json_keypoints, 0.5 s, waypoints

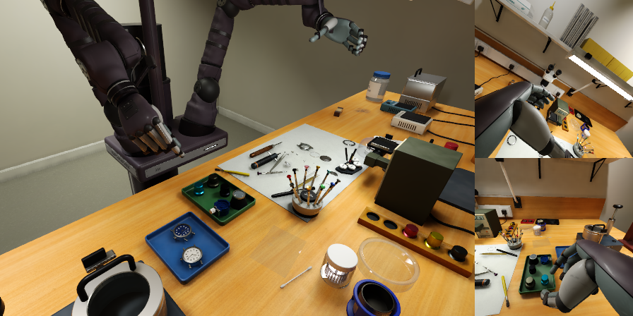R 507 -254 110, 27 49 -83, 91 -41 6, 18, tips 15 18 140, 15 66 141, 6 35 80, -9 32 70, -23 32 63. L 581 267 314, 37 -87 -34, -92 -39 -2, 114, tips 15 24 137, 21 -109 141, 4 -109 141, -13 -110 136, -28 -111 118. Camera 975 -542 418, -59 62 -52, 70 71 4
{"right": {"points": [474.5, -312.1, 209.2, 490.2, -246.2, 108.4, 524.5, -261.6, 110.6], "thumb": [14.8, 17.9, 140.0], "index": [15.2, 66.0, 140.6], "middle": [6.3, 35.0, 80.2], "ring": [-8.6, 32.2, 70.0], "little": [-22.6, 31.9, 62.8]}, "left": {"points": [536.3, 370.4, 354.5, 518.7, 240.7, 312.6, 642.5, 292.6, 314.8], "thumb": [15.0, 24.4, 137.4], "index": [21.1, -109.3, 140.6], "middle": [4.0, -109.3, 140.5], "ring": [-12.6, -110.0, 135.9], "little": [-28.0, -111.1, 118.1]}}

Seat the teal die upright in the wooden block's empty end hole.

{"right": {"points": [483.5, -311.1, 197.2, 493.8, -245.9, 95.3, 527.4, -261.5, 95.5], "thumb": [14.9, 18.0, 140.0], "index": [15.4, 66.1, 141.2], "middle": [6.3, 35.0, 80.3], "ring": [-8.7, 31.8, 70.0], "little": [-22.6, 31.9, 62.9]}, "left": {"points": [536.5, 370.4, 354.6, 518.7, 240.7, 312.7, 642.5, 292.5, 315.0]}}
